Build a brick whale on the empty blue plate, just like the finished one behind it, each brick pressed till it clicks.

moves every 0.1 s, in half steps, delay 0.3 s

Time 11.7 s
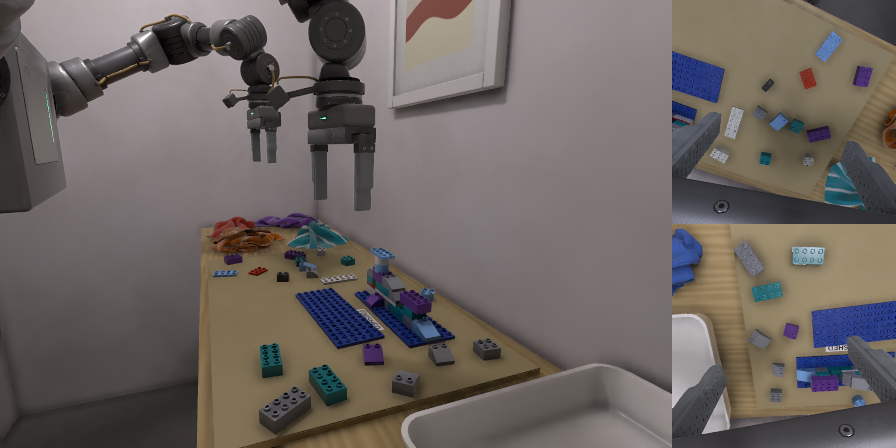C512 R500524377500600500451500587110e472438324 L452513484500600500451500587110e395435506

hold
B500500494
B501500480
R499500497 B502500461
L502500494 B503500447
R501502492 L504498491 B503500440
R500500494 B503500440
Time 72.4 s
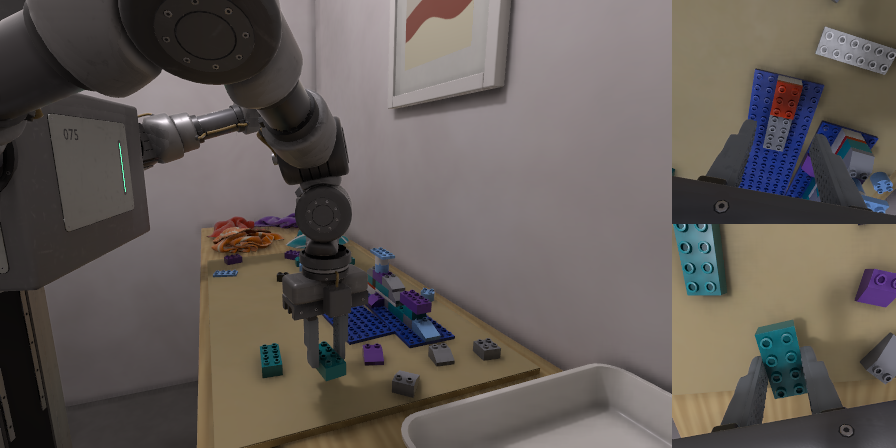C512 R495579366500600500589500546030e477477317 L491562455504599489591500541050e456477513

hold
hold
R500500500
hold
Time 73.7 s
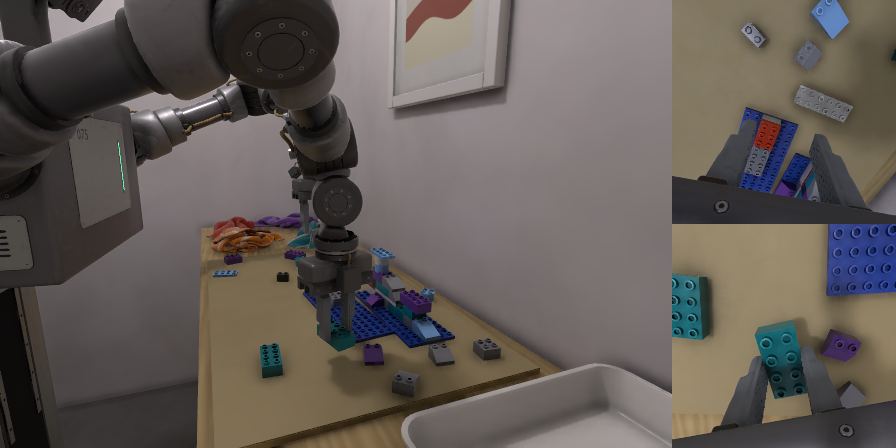C512 R499578385499600500581501558030e487475334 L484556474499600500584501554050e442467515

R500500494
L504500495
hold
R500500500 L500500500
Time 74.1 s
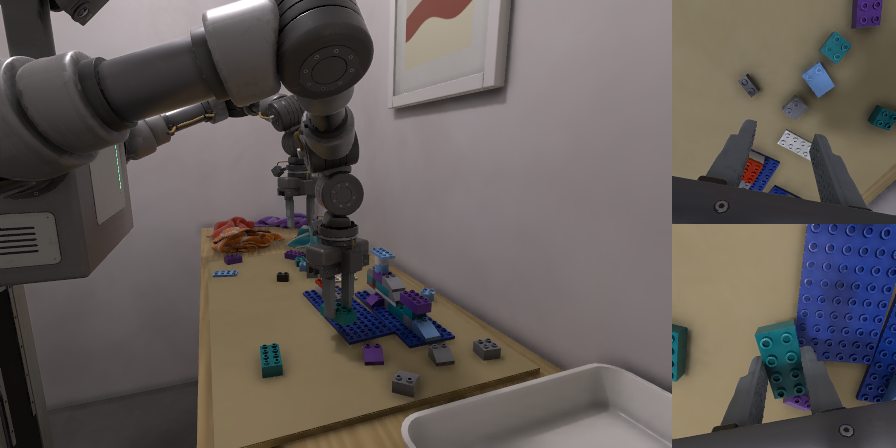C512 R499578402500600499574501567030e494475349 L474556488500600499577501563050e428467523

hold
hold
hold
R505502519500512500500 L497504497500514500500
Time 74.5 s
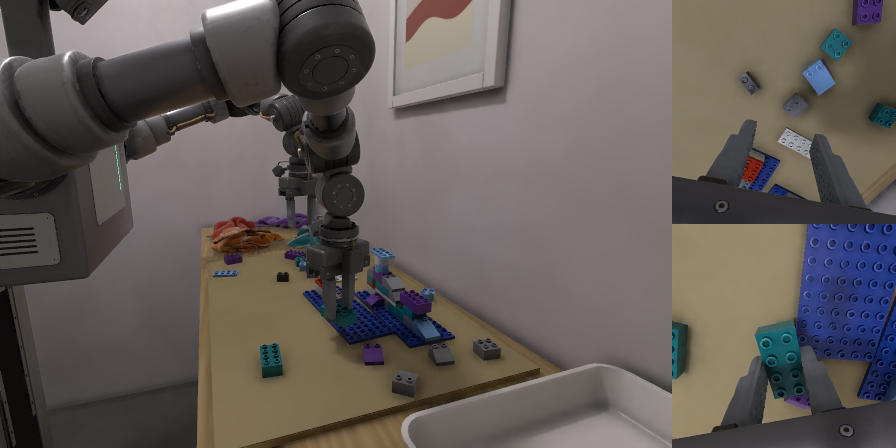C512 R500578400499600500574500567030e494475349 L475556487499600500578501563050e429467523

R510502545500526500500 L493510495500532500500
R516504578500538500500 L489516496500556500500
R520510599501542498500 L489516496500576500500
R520520601501532498500 L489514496500586500500
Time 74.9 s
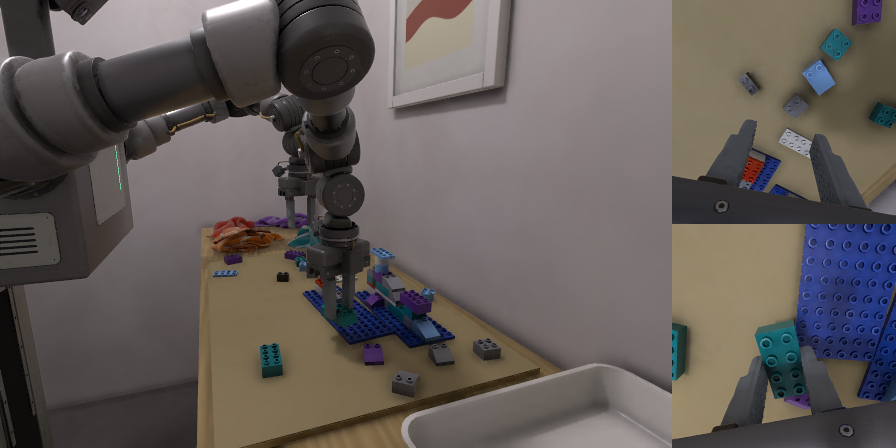C512 R500578402499600500576500565030e494476350 L475556487499600500580501561050e429467523

R513530585501518498500 L490514494498588499500e498490495
R506532554 L490514494498588499500
R501528524 L490512494500588500500
R500518506 L490512492501590498500
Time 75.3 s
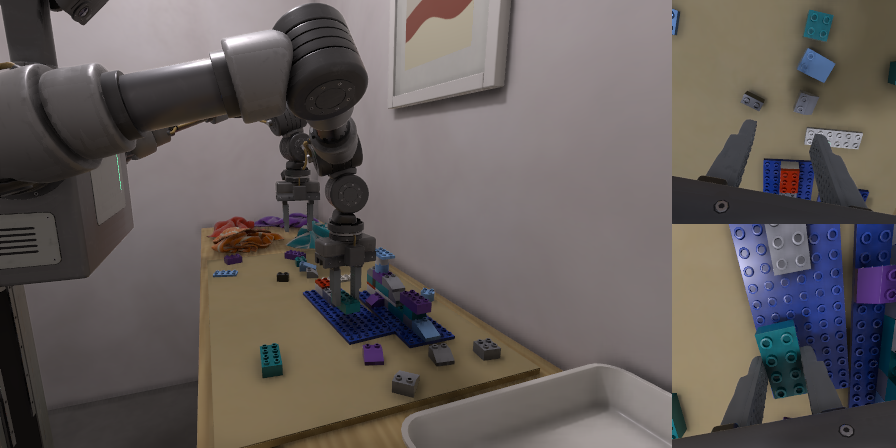C512 R503580419500600500590501544030e493481366 L473559486499600500599501517050e429467523

L490512492501590498500
L490514494500588500500e500490496
L489514496500588500500
L489514496500588500500
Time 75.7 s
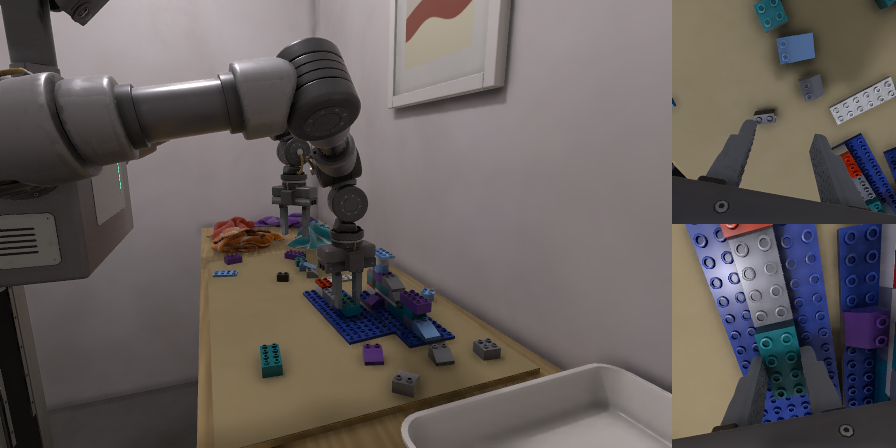C512 R504586427500600500591500541030e492486374 L471562485500600500589500455050e429466522

L490514494500590500500
L491514494500588500500
L490514494500588500500
L490514494498590499500e502512505
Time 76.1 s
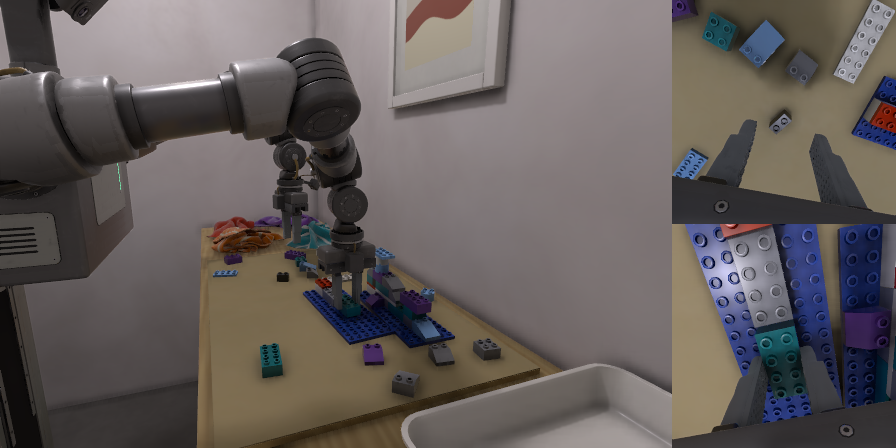C512 R504586427500600500591500541030e492486374 L469565483500600500545500411050e429465520

L491514494498590499500e501512507
L491516496500588500500
L491516494500588500500
L491516494500590500500e505514504
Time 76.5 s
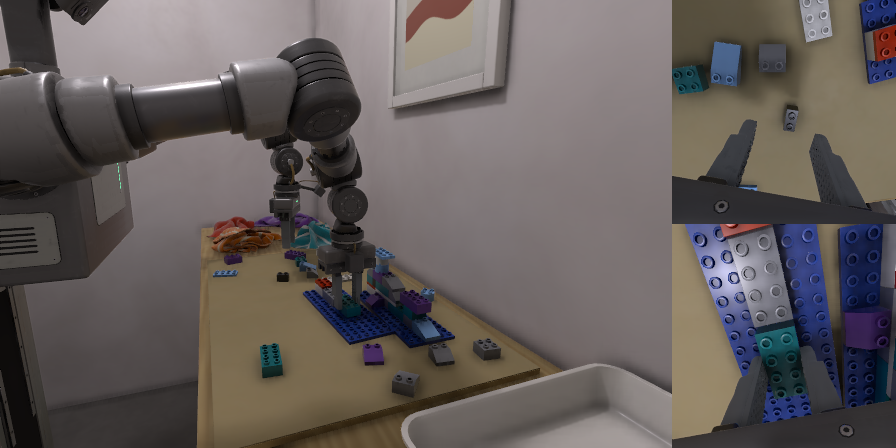C512 R504586427500600500591500541030e492486374 L467568482500600500484500401050e430466520

L491514494500590500500e503518508
L491516496500588500500
L493516497500584500500
L493516495500574500500
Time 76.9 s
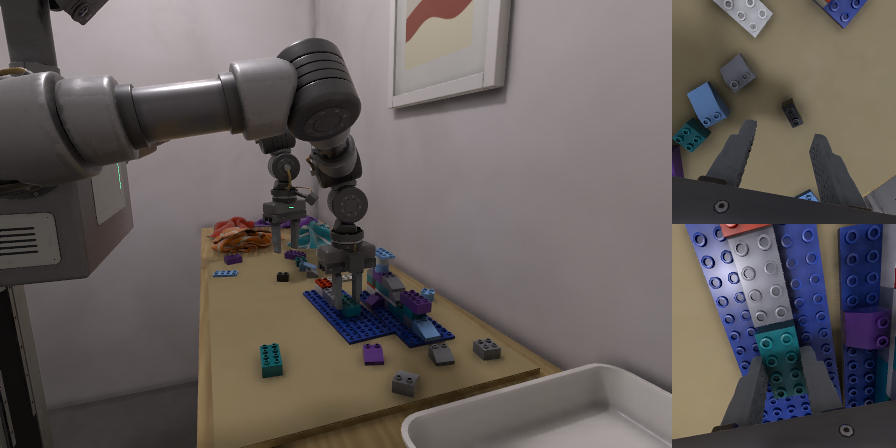C512 R504586427500600500591500541030e492486374 L465571481500600500429500430050e431468520

L493518495500560500500
L493524497498538499500
L494530498498518499500
L496532499500506500500e509538510
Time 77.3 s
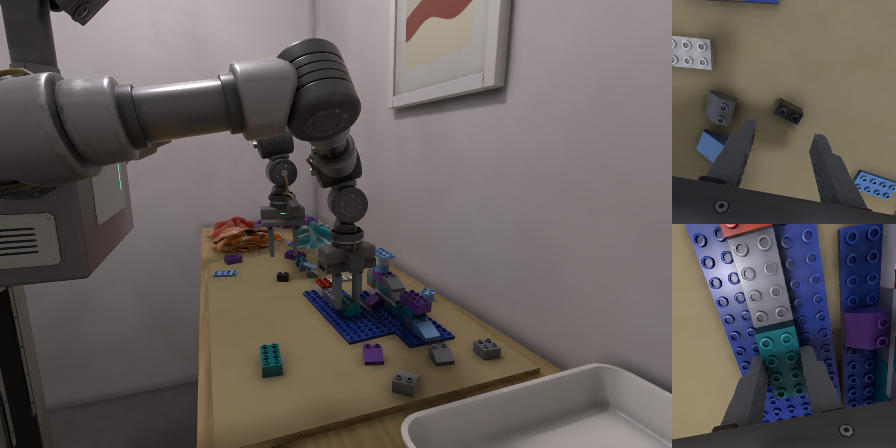C512 R504586427500600500591500541030e492486374 L463574480500600500402500482050e432470520

L498528499e510538508
L498518499
hold
hold
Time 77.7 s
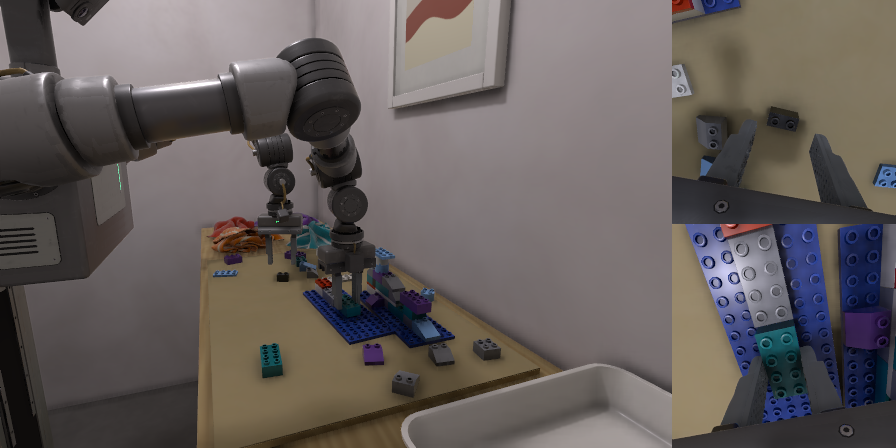C512 R504586427500600500591500541030e492486374 L462580480500600500400500500050e433475521

hold
hold
R499500502499500502500
R499500504
R497504503
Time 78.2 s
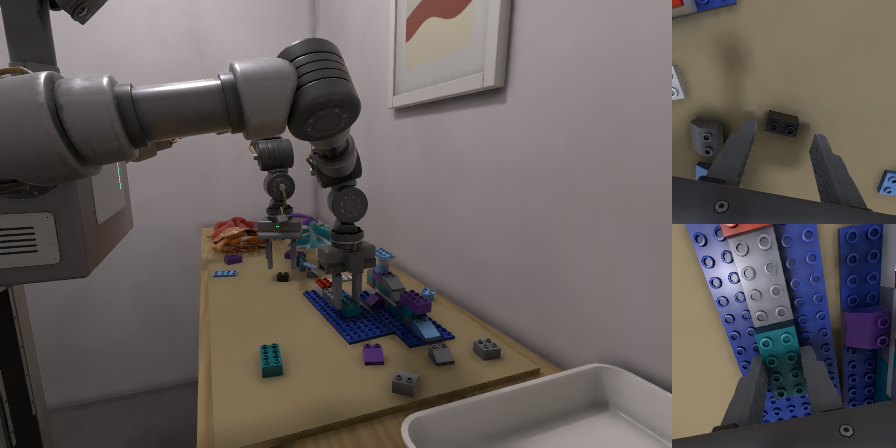C512 R504586427500600500591500541030e492486374 L462583480500600500400500500050e434477522

R499506502
R501504503
R501504503
R499510502
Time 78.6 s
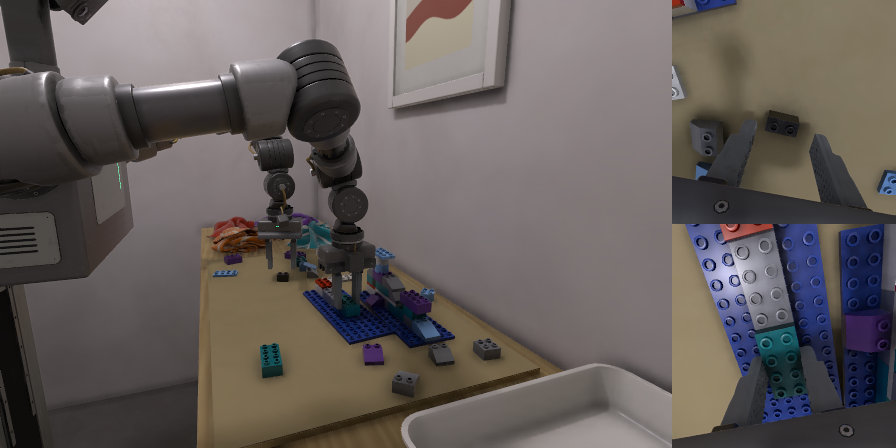C512 R504586427499600500591501541030e492487374 L462582480500600500400500500050e434477522

R500520500
R500530500
R500536500
R500534500
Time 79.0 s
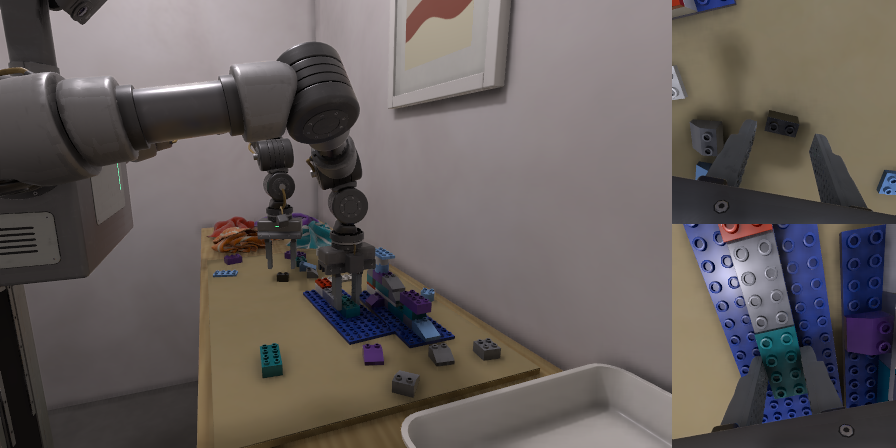C512 R504587428500600500591501541030e492487375 L462582480500600500400500500050e434477522

hold
hold
hold
hold
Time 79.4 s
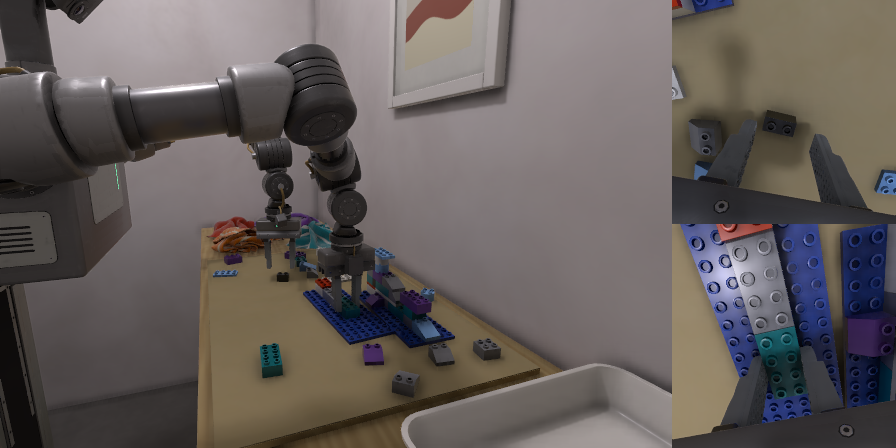C512 R504588428500600500591500541031e492488375 L461582479500600500400500500050e434477522

R500518500 L508518501500502500500
R500504500 L509536499500504500500
R500502500 L506540500
R500500500 L504528501
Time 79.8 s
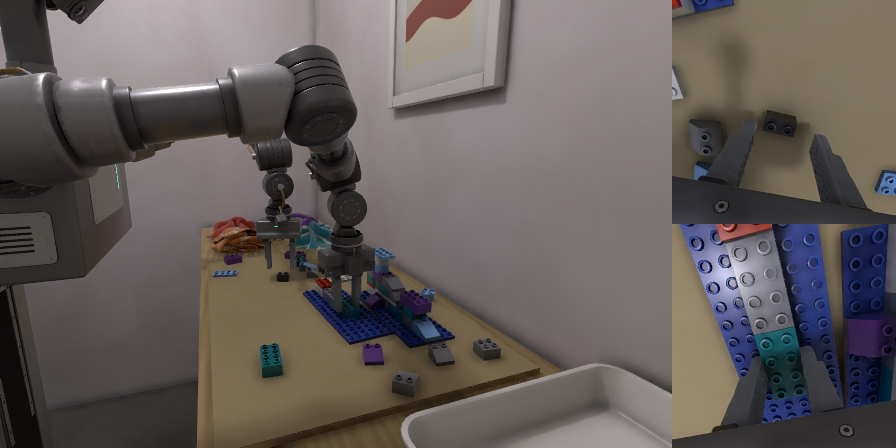C512 R504588428500600500591500541030e492488375 L462582479500600500400500500050e434478522

L500514500
hold
hold
R498500499500500500519 L500500500500500500460
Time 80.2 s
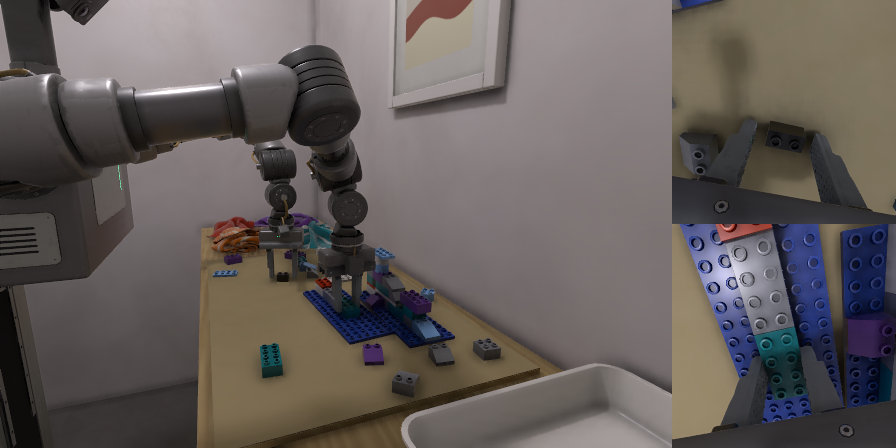C512 R504588428500600500591500541030e492488375 L463589480500600500400500502050e436482521

L500500500500500500460
L500500500500500500460
L500500500500500500463
hold
hold
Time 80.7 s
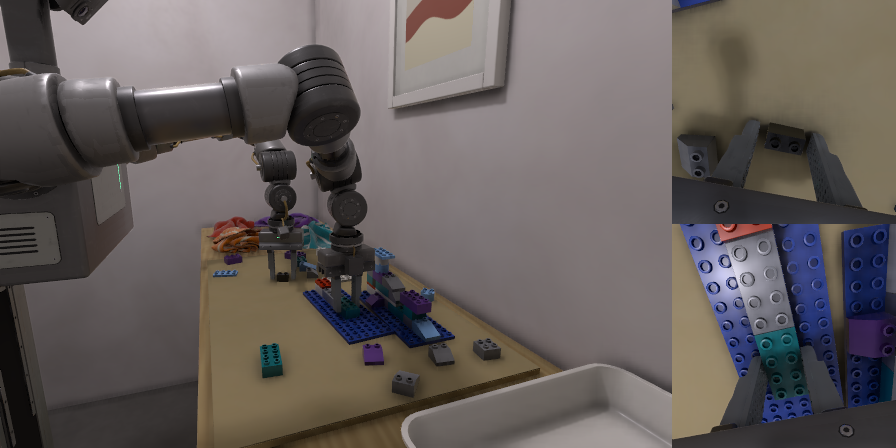C512 R504588428500600500591500541039e492488375 L463590479500600500400500502038e436483521

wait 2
R503480499 L503482497
R505458498 L511464489
R518434488502506501500 L530454469500496500500
R533426477502516501500 L551454447502488501500
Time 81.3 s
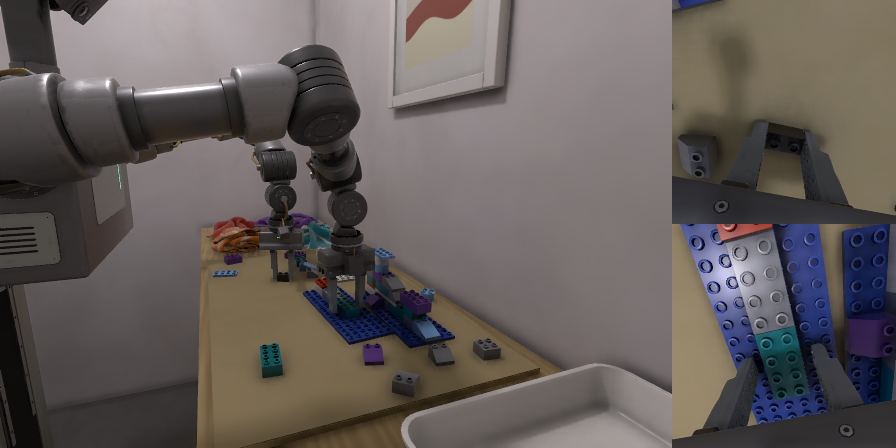C512 R504588428500600500591500541049e492488375 L463589479500600500400500502031e436483521

R554438462506538502500 L571458432502468501500
R571460451507560503500 L578468424500450500500
R579480448508576501500 L578478424500446500500
R582492447509584499500 L577482428500454500500
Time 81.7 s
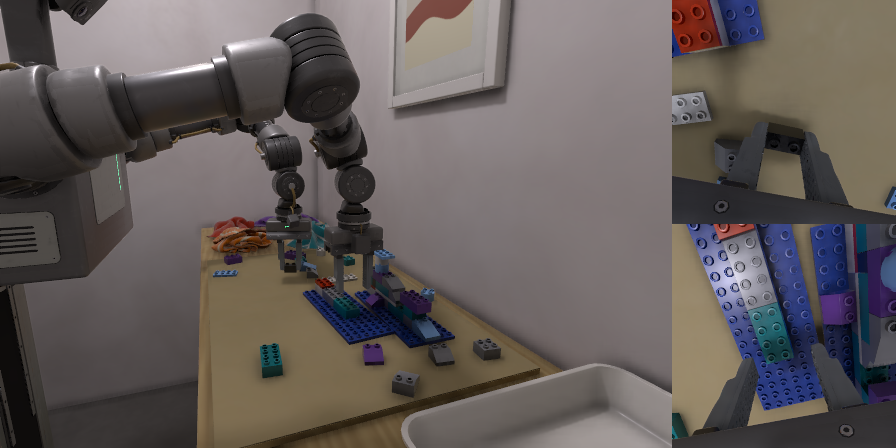C512 R509574425500600501594500534049e492480371 L471580472500600500400500495031e438478515

R579498448510584497500 L567492436500472500500
R582500447510586496500 L557504445499486497500
R583500445509586495500 L536518465
R580502446509584495500 L514524486
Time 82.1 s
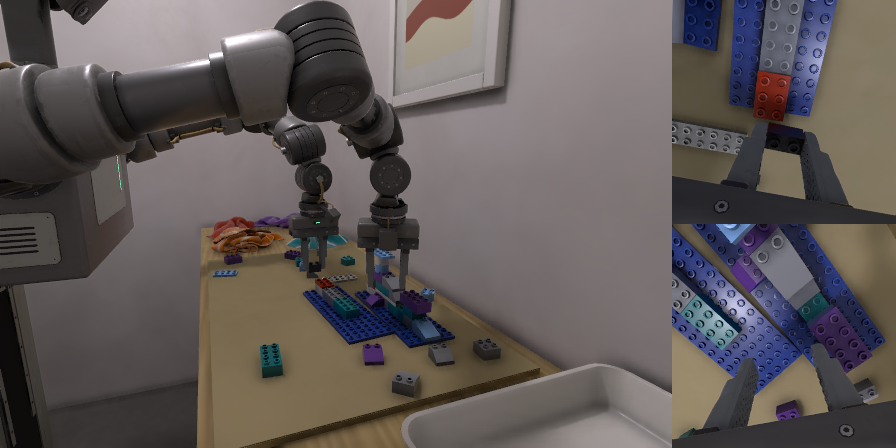C512 R525570414501600508598501480049e494481359 L487576457499600500407499462031e447479499

R581500449507584492500 L503516499
R581502449506584491500
R579508448504572491500
R577520449501558492500
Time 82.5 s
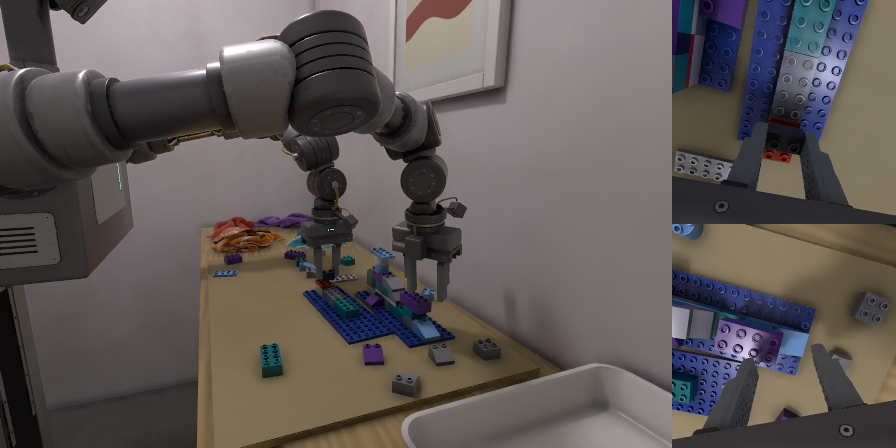C512 R542571403510599511569501427049e496486351 L493579451500600500409500459031e451483489

R565538457500538496500
R549550470499520497500
R528548483 L499502502
R511536494
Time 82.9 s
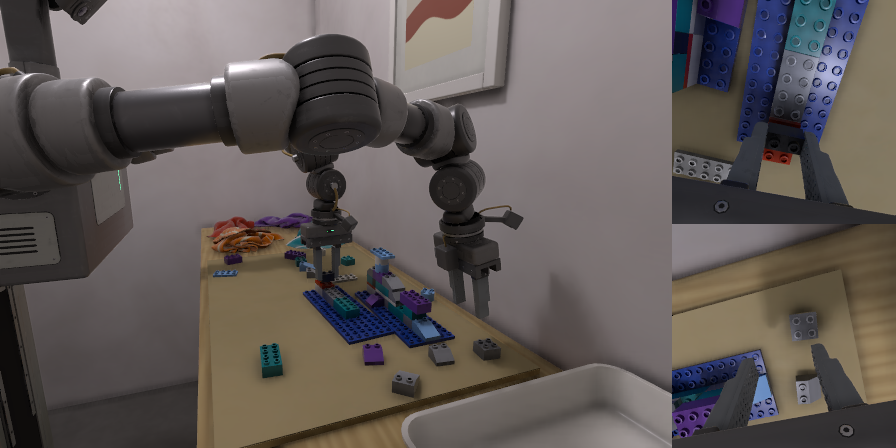C512 R558573393519598506527501404049e497491351 L493579451500600500409500459031e451483489

R503518499501500498500
R499506502
hold
hold
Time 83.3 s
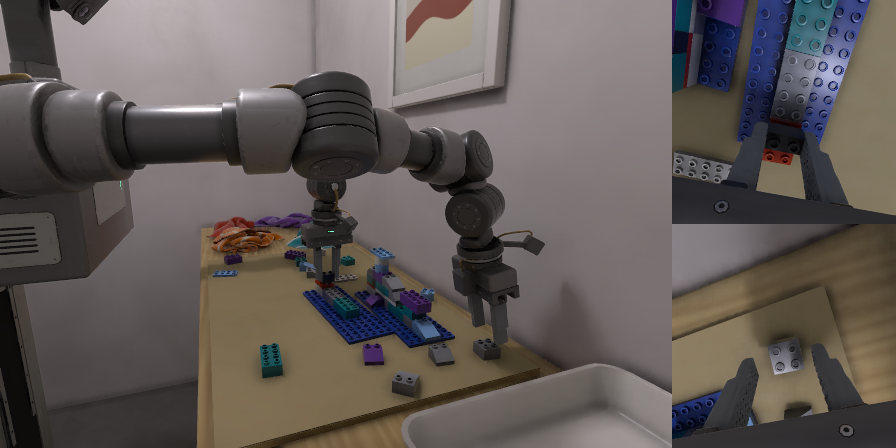C512 R563582390520598505522500403049e497499356 L493579451500600500409500459031e451483489

hold
L500502500
L500504500
L500506500
L500506500
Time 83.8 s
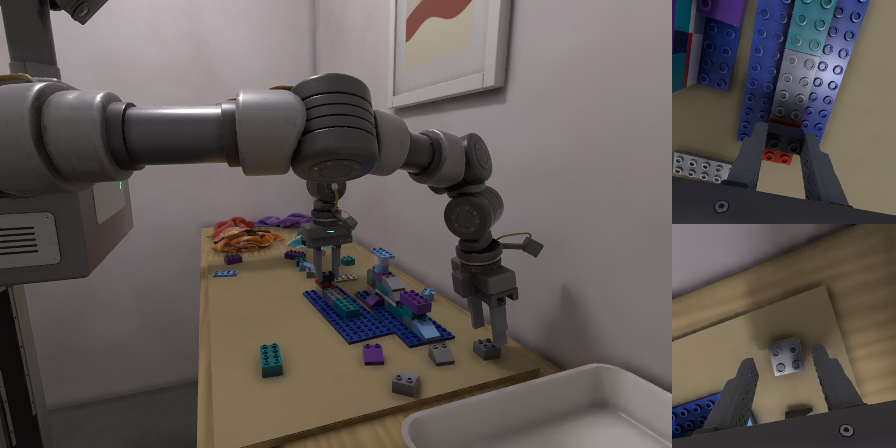C512 R563582390520598505522501402049e498500356 L493579451500600500409500459031e451483489

L499504502
L500504504
L499512502
L500518500
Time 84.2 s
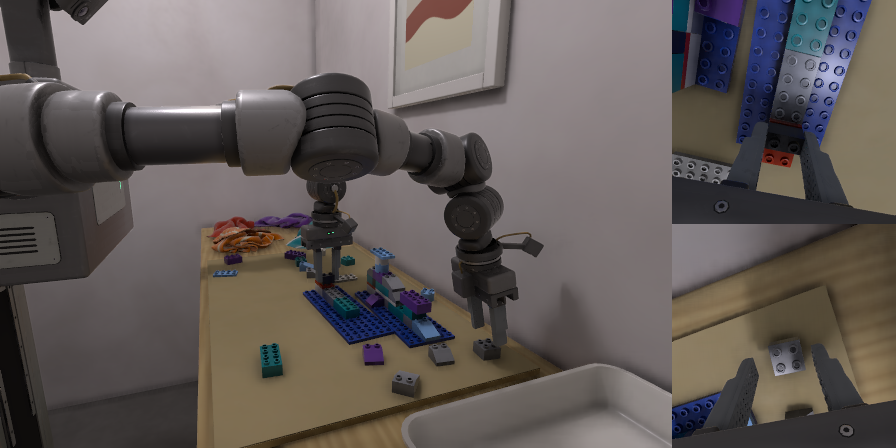C512 R563582390520598505522501402049e498500356 L493581451500600500409500459031e451484489

L498514499501500503500
hold
hold
R498518499 L500506500
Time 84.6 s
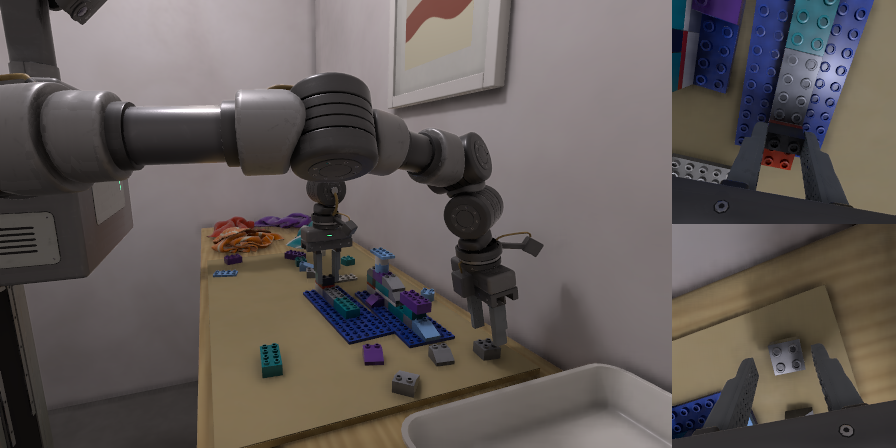C512 R563582390521598505522501402049e498500356 L493582452500600500409500459031e451485489

R496530499 L500502500
R497534497 L500500500
R499526497 L500500500500500500500
R498514499
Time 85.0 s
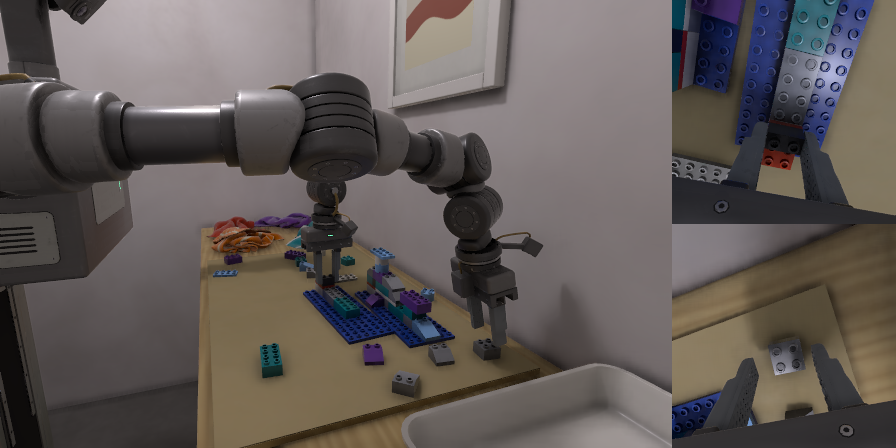C512 R563583390521598505522501402049e498500355 L493582452500600500409500459031e451485488

hold
R500500500
R500500500500498500460 L500500500500500500519
R500500500500498500460
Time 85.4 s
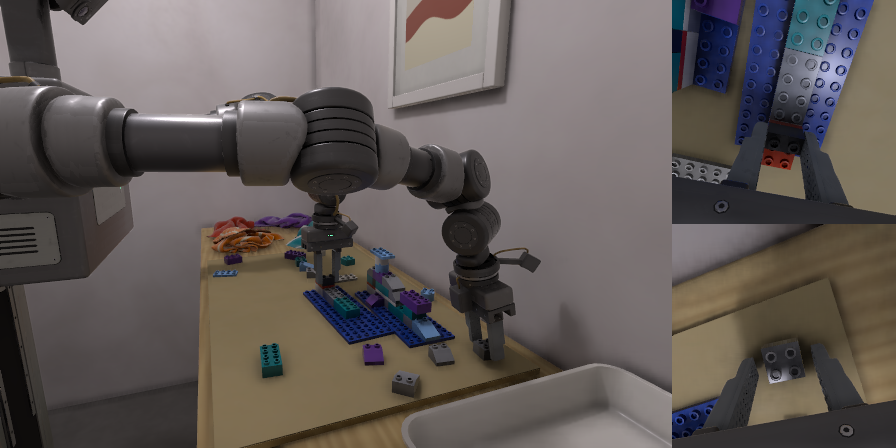C512 R562589389520598505522501402049e498503355 L493582452500600500409500459031e451485488

R500500500500500500460
R500500500500500500460
R500500500500500500469
hold
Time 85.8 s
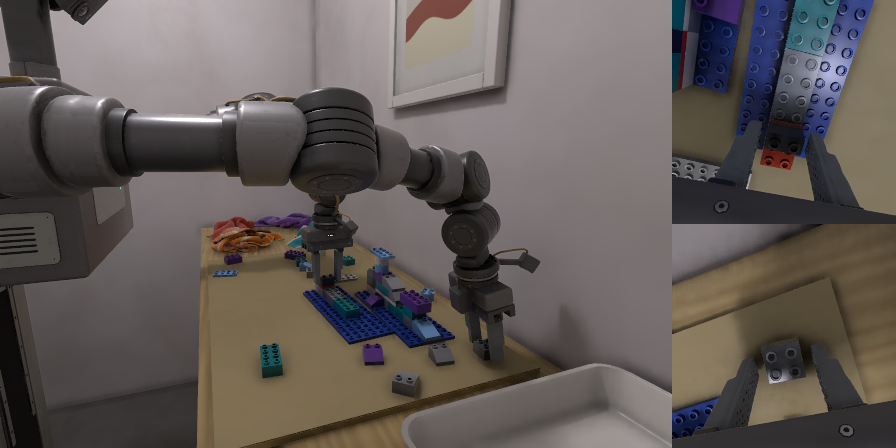C512 R562589389520598505523501403043e498503355 L493582452500600500409500459049e451485488

hold
hold
R497480501 L499480502
R497458503 L501462507500498500500
R487428506500506500500 L506454522500492500500
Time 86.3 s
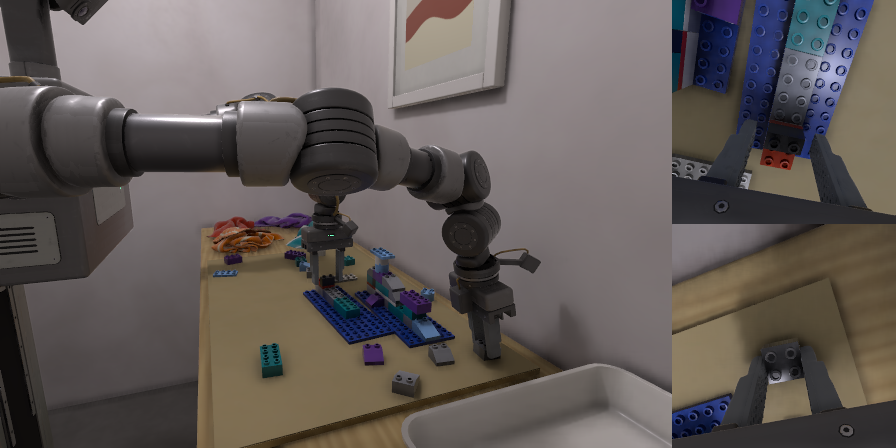C512 R562589389520598505523501403030e498504355 L493582452500600500409500459050e451485488

R471412512499514502500e497434486 L507464537500484500500e488474519
R451414525499536502500e494434489 L510476545500460500500
R429434538497558501500e490440503 L511490543500438500500
R412464546498574499500e489446521 L510500541500420500500
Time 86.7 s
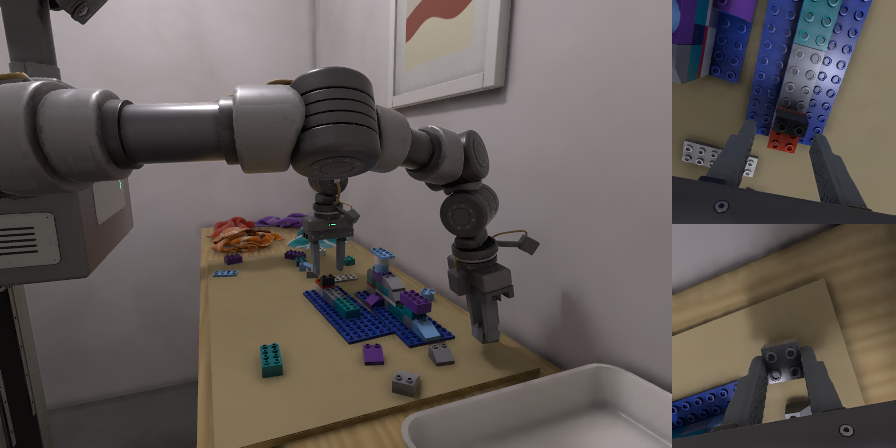C512 R561579390521598505520501402030e498498353 L494575454499600500410500456050e450481490

R403486549500582500500e486446540 L510504539500414500500
R399502548499584502500e483454553 L510504539500412500500
R398506549501586503500e483466564 L510504539500410500500
R398510549499584502500e480472570 L508508538500412500500e494512519
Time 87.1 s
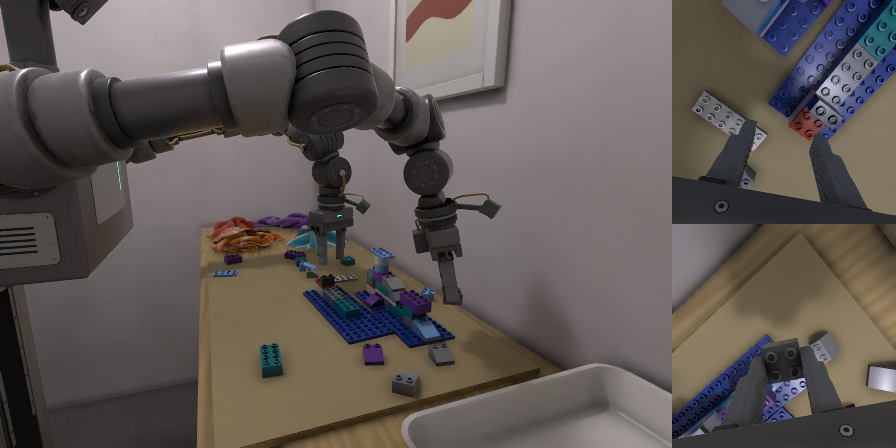C512 R546567398521598496479500402030e496485353 L496573463500600500439500421050e448481495

R403514549499580502500e479480569 L509510536500414500500e496508516
R408530547499568502500e483498562 L509514536500424500500
R418548542500552500500e492524551 L508518533500440500500
R438564535500532500500e499542539 L508526533502460501500
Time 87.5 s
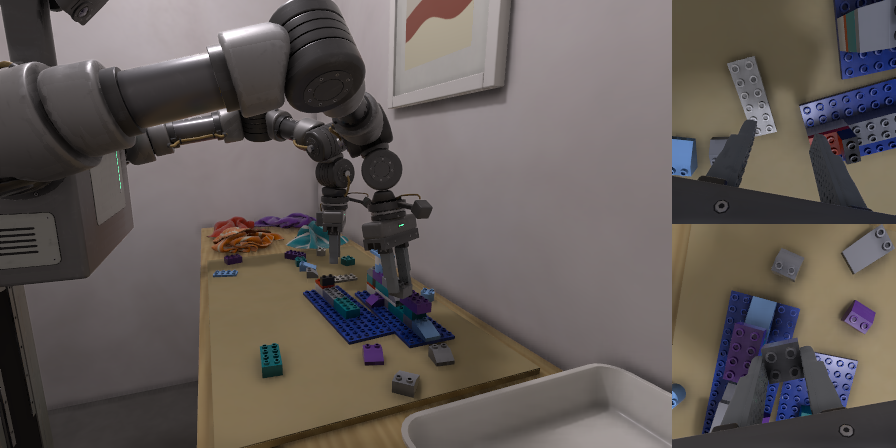C512 R525569407515598485428501431030e493478364 L498574471500600499498499400050e448485500

R462568524502514501500 L508532529502480501500
R482556512501506503500 L506534517
R493538506 L502530505
R499518502500500500500 L498518499
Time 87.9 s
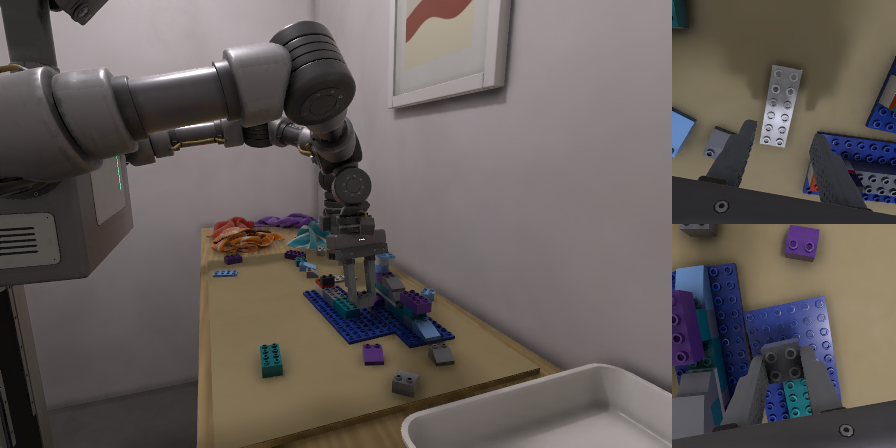C512 R510579415510598481409500457030e490481375 L499579478499600500535500406050e447489503

hold
hold
L500500500
hold
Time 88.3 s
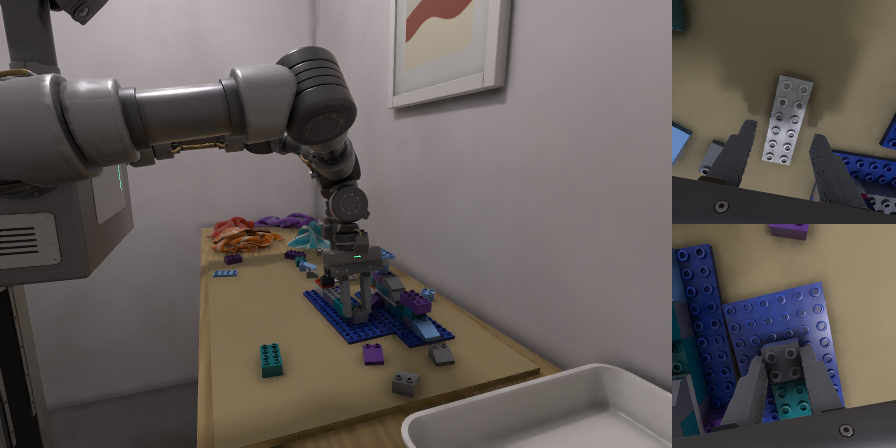C512 R509586416508598481409500459030e491487378 L500584480499600500536500407050e448493503

R499500502
R496500505
R496502505
R499504502
R501504503
hold
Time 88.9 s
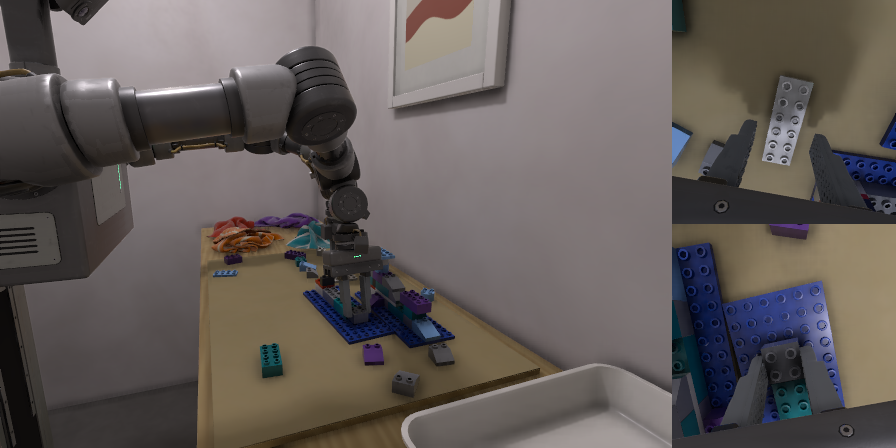C512 R509586417509598481409500459030e491488378 L500584480499600500536500407050e448493503

R499504502
R500510500
R498514499
R499520497
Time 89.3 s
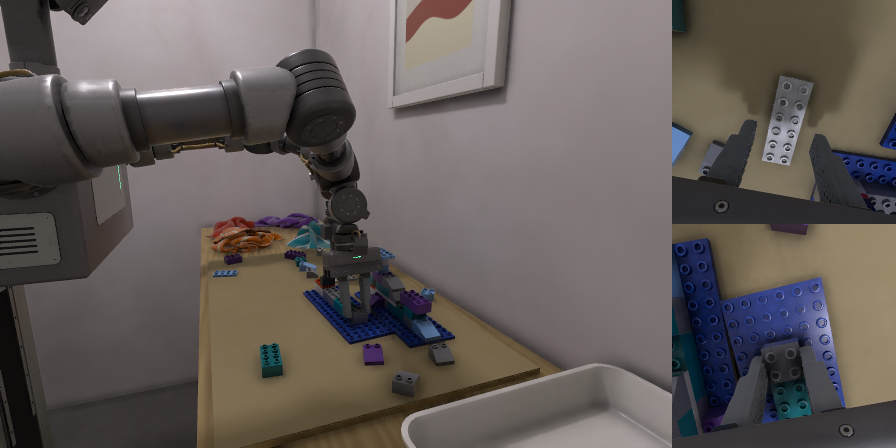C512 R509586417509598481409500459030e491488379 L500584480499600500536500407050e448493503

R499520497
hold
hold
hold
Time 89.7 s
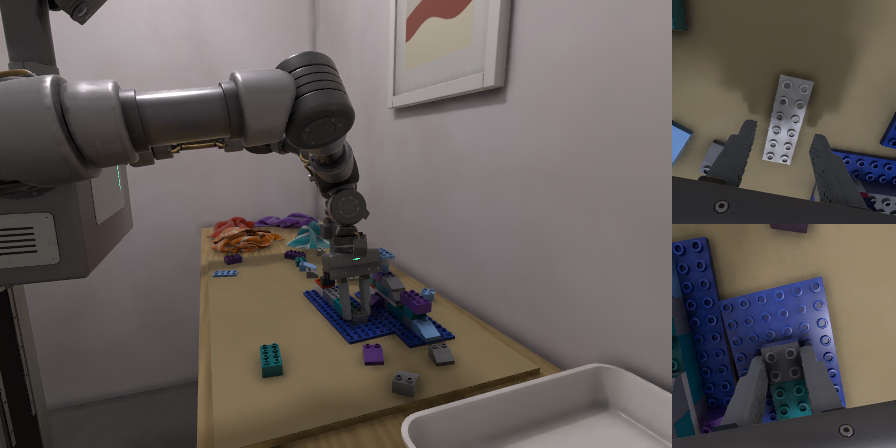C512 R509587417509598481409501459031e491489379 L500584480500600500536500407050e448493503

R500510500 L504518500500498500500
R500502500 L505534498
R500500500 L503538499
L500528500
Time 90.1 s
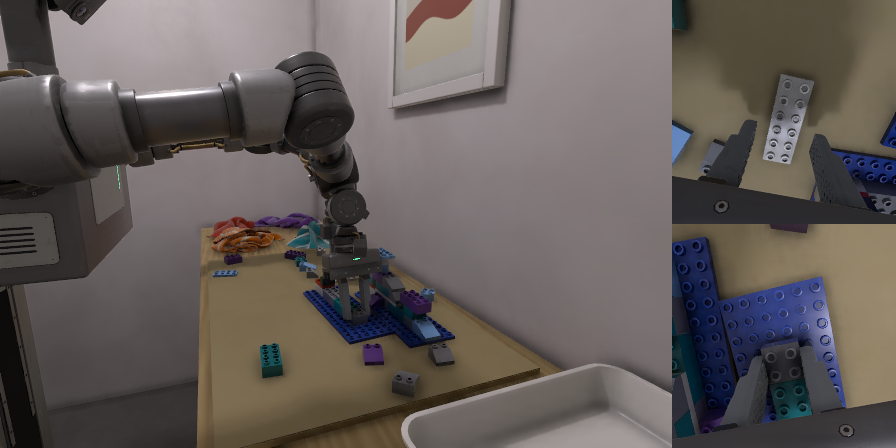C512 R509587417509598481409501459030e491489379 L500584480500600500536500407050e448493503

L500514500
hold
hold
R498500499500500500519 L500500500500500500460
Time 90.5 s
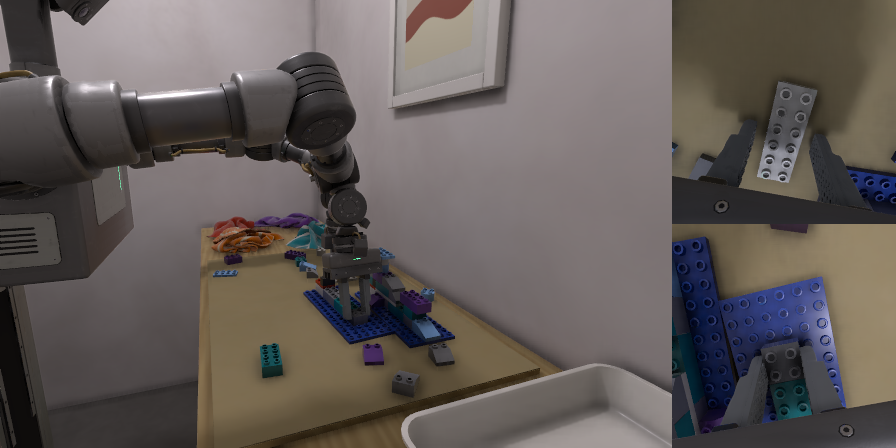C512 R509587417509598481409500459030e491489379 L500590479500600500537500407050e448497503

L500500500500500500460
L498500499500500500460
L498500499500500500460
L500500500500500500469
hold
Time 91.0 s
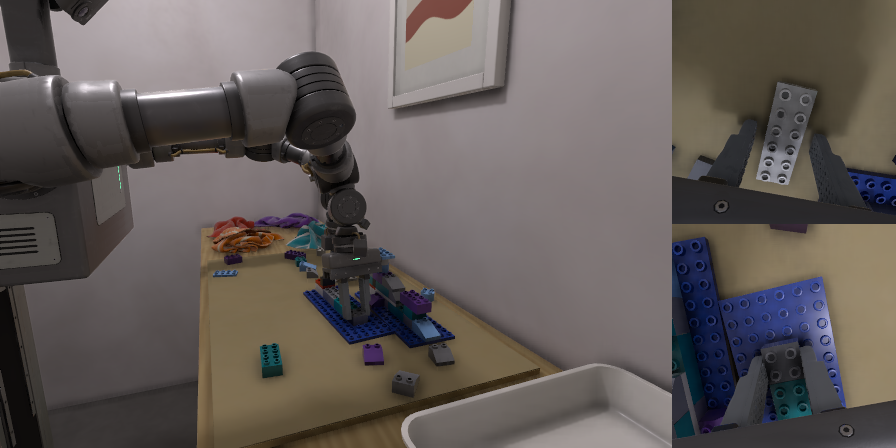C512 R509587417509598481409500459034e491489379 L500591479500600500537500407043e448498502

hold
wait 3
R501482498 L500478500
R499462491 L499456497
R496440468502500501500 L498438484500508500500
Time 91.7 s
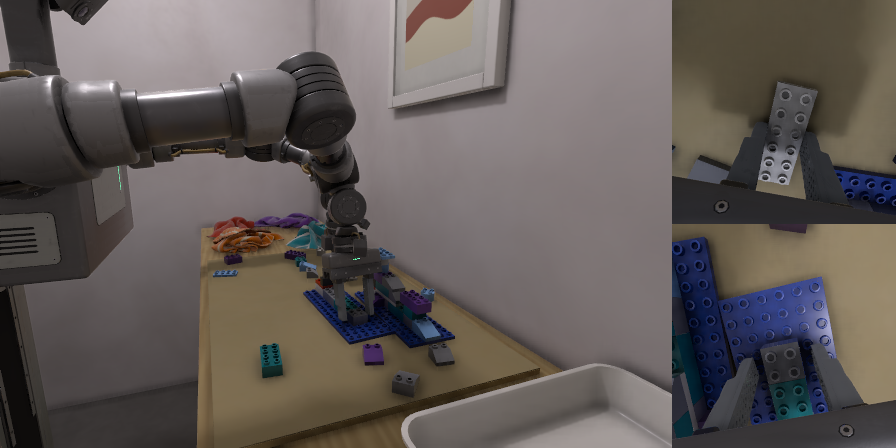C512 R508587417509598481409500459049e491489379 L500591479500600500537500407031e448498502

R491428442504500501500e508438426 L497432471500518500500
R489426420507500503500e510436396 L499440454500542500500
R488432413513500505500e506444377 L498454445500564500500
R488438411516500509500 L499468439500580500500
